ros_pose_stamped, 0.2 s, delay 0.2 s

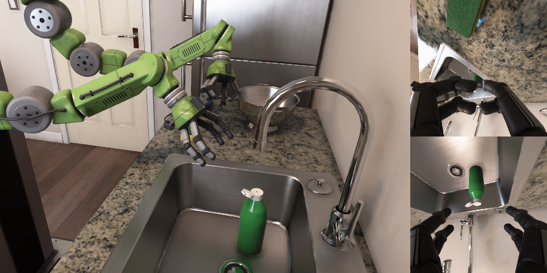R 684 -57 290, 70 -17 -69, 26 97 3, 100, tips 18 -58 147, 18 58 146, -18 58 146, -18 -58 146. L 658 196 304, 11 -55 -83, 76 58 -29, 0, tips 0 0 147, 18 -11 108, -18 -11 108, -18 11 108. Camera 770 -736 671, -15 88 -46, 98 19 4
right_pose: {position: {x: 0.6843, y: -0.0571, z: 0.2897}, orientation: {x: 0.125, y: 0.911, z: -0.039, w: 0.392}}
right_gripper: {position: 0.0997}
right_thumb: {thumb_x: 0.0184, thumb_y: -0.0577, thumb_z: 0.1467}
right_index: {index_x: 0.0184, index_y: 0.0580, index_z: 0.1465}
right_middle: {middle_x: -0.0184, middle_y: 0.0578, middle_z: 0.1463}
right_ring: {ring_x: -0.0184, ring_y: -0.0578, ring_z: 0.1464}
left_pose: {position: {x: 0.6578, y: 0.1963, z: 0.3036}, orientation: {x: 0.388, y: 0.873, z: -0.241, w: 0.170}}
left_gripper: {position: 0.0000}
left_thumb: {thumb_x: 0.0003, thumb_y: -0.0001, thumb_z: 0.1468}
left_index: {index_x: 0.0184, index_y: -0.0113, index_z: 0.1081}
left_middle: {middle_x: -0.0184, middle_y: -0.0112, middle_z: 0.1082}
left_ring: {ring_x: -0.0184, ring_y: 0.0112, ring_z: 0.1082}

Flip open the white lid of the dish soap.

finished: true
